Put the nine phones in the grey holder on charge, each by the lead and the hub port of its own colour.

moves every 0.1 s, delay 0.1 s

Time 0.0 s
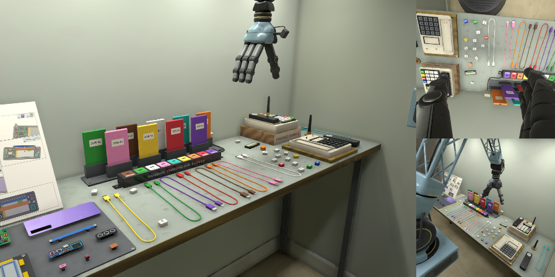C517 R547526526500600500424500435152t500408676i530590678m500590678r470590678e624389471

hold
Ri500503499r500503499
Ri500513494r500513494
Ri500520490r500520490
Ri500527483r500527483
Ri500521485r500521485
Ri500514489r500514489
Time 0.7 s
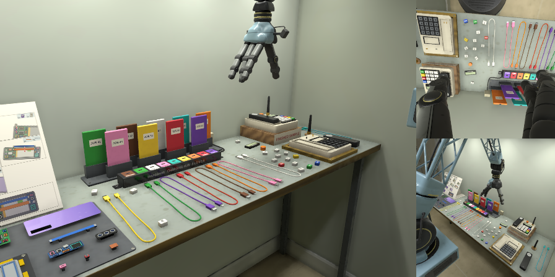C517 R547526526500600500424500435152t500407676i530614665m500590678r470614665e624389471

Ri500507494r500507494
hold
hold
Rt500504500m500497500
Rt500507500m500493500
Rt500510500m500490500
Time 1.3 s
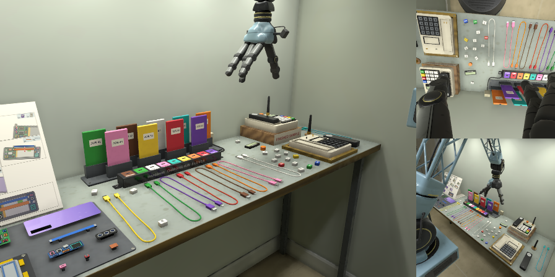C517 R547526526500600500424500435152t500408676i530624657m500590678r470624657e624389471

Rt500510499m500490499
Rt500509499m500490499
Rt500508500m500490500
Rt500507500m500490500
Rt500506500m500489500
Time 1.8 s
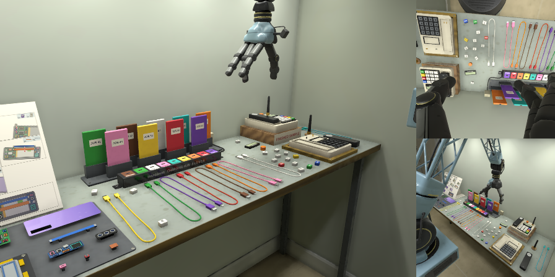C517 R547526526500600500424500435129t500422676i530625657m500574678r470625657e624389471

Rt500507500m500489500
Rt500507500m500489500
Rt500508499m500489500
Rt500509500m500489500
Rt500509499m500489497
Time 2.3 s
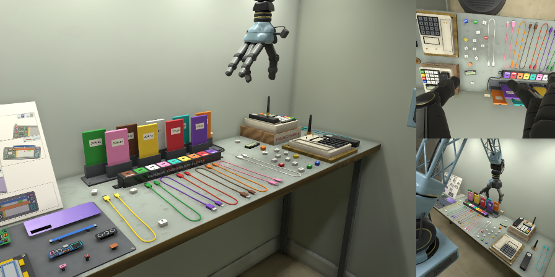C517 R547526526500600500424500435103t500431676i530625657m500558678r470625657e624389471

Rt500509500m500489492
Rt500509500m500489488
Rt500509500m500490485
Rt500509499m500490490
Rt500510495m500490495
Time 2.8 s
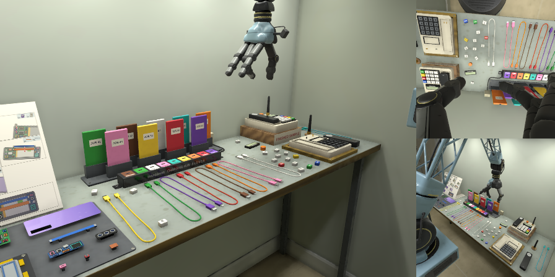C517 R547526526500600500424500435072t500444676i530625657m500539668r470625657e624389471

Rt500511490m500490499
Rt500511486m500489500
Rt500510487m500495500
Rt500510491m500495500
Rt500508496m500497500
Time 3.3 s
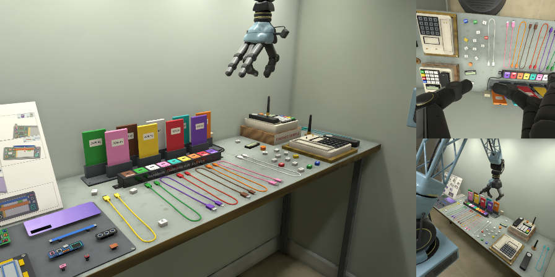C517 R547526526500600500424500435037t500463662i530625657m500523660r470625657e624389471

Rt500506499
Rt500505501
Rt500506501
Rt500505500
Rt500505500
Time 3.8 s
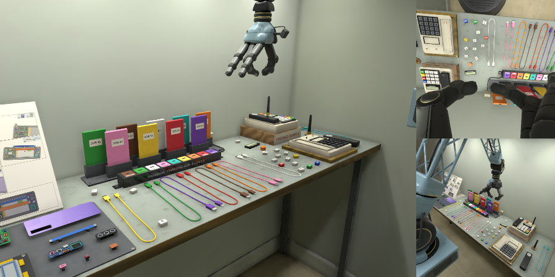C517 R547526526500600500424500435025t500472658i530625657m500520660r470625657e624389471

Rt500500499m500499500
Rt500502499i500498502m500495498r500498502
Rt500501500i500501500m500499500r500501500
Rt500501500i500501500m500499499r500501500
Rt500503500m500502500
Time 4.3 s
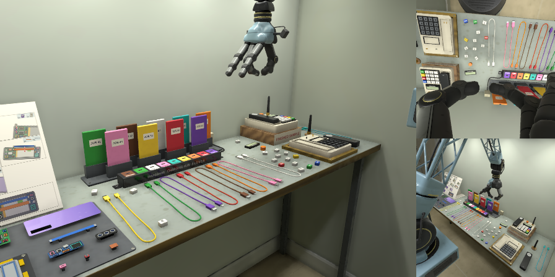C517 R547526526500600500424500435018t500476658i530624657m500517659r470624657e624389471

Rm500502500
Rt500502500
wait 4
Re498496503
R500501500e496493504
Re495492505
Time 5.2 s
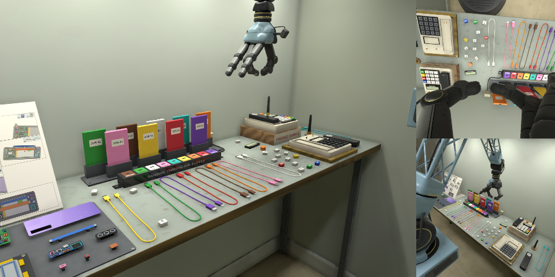C517 R547526526500600500424500435017t500478658i530625657m500519660r470625657e624389471

Re495492505
Re495490506
Re494488507
Re493487508
Re492487508
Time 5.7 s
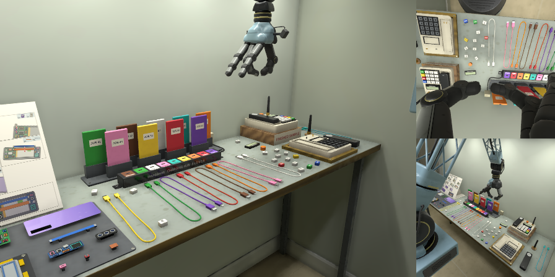C517 R547526526501600500424500435017t500478658i530625657m500519660r470625657e621384474

Re492487508
Re492487508
Re492487508
Re492488508
Re492488508
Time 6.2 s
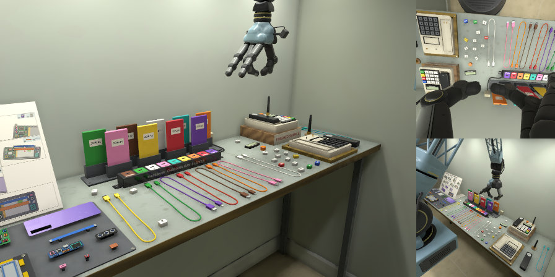C517 R547526526501600500424500435017t500478658i530625657m500519660r470625657e617377479

Re492488508
R500499500e492488508
Re492489507
Re492490506
Re493492506
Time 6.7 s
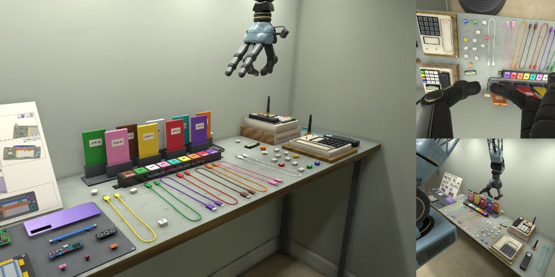C517 R547526526501600500424500435017t500478658i530625657m500519660r470625657e613371483

Re495493504
Re497495503
R501499500
Re499497501
hold
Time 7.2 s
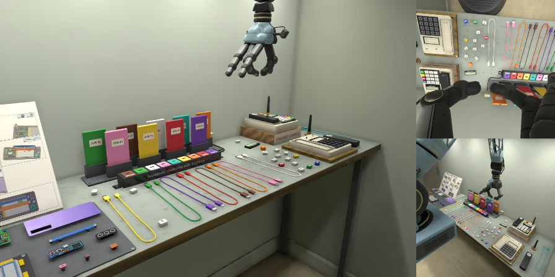C517 R547526526501600500425500434017t500478658i530625657m500519660r470625657e610368485

hold
hold
hold
R499499500
R499499499
B500500499
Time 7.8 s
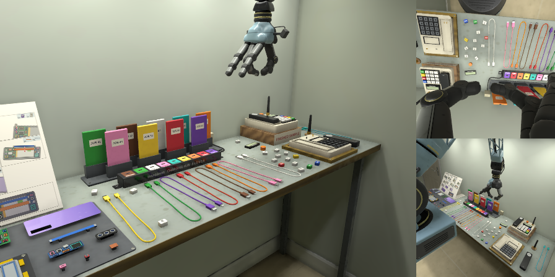C517 R547526526500600500424500434017t500478658i530625657m500519660r470625657e610368485

B500500498
R499500499 B500500497
B500500496
R498500498500499500500 B500500495
R498499497 B500500495
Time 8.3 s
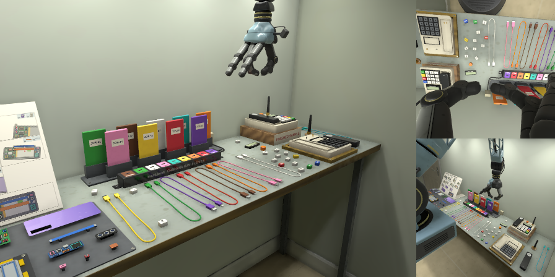C517 R548526526500600500424500435017t500478658i530625657m500519660r470625657e610368485

R496499496500499500500 B500500495
R495500495500499500500 B500500494
R495500495 B500500493
R496500495500499500500 B500500492
R495499494500498500500 B500500491
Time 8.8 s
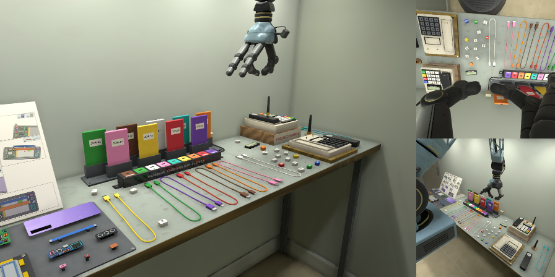C517 R548526527501600500424501435017t500478658i530625657m500519660r470625657e611368486

R494500493 B500500491
R493500493500499500500 B500500490
R492500492500498500500 B500500489
R492499491 B500500489
R491499490500498500500 B500500488
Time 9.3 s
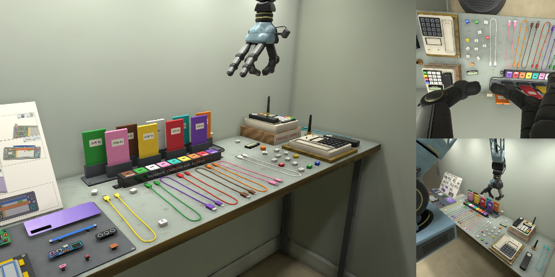C517 R549526528501600500423501436017t500478658i530625657m500519660r470625657e612368487

R490500490500497500500 B500500488
R490500490500497500500 B500500487
R490500489500498500500 B500500486
R490500488500498500500 B500500485
R489500488500497500500 B500500485
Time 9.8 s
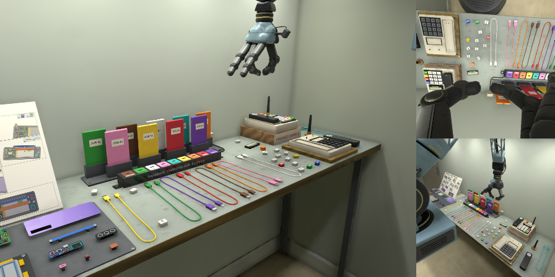C517 R550526528501600500423501436017t500478658i530625657m500519660r470625657e612368487

R488500488500497500500 B500500485
R487500487500497500500 B500500484
R487500486500497500500 B500500483
R487499486500497501500 B500500482
R486499485500497501500 B500500482
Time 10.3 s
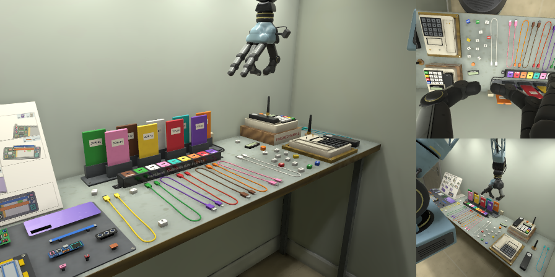C517 R550526529501600500423501436017t500478658i530625657m500519660r470625657e613368488

R486500484500496500500 B500500481
R485500484500496500500 B500500481
R484500484499496500500 B500500480
R484500483499496500500 B500500480
R484500483500496500500 B500500480
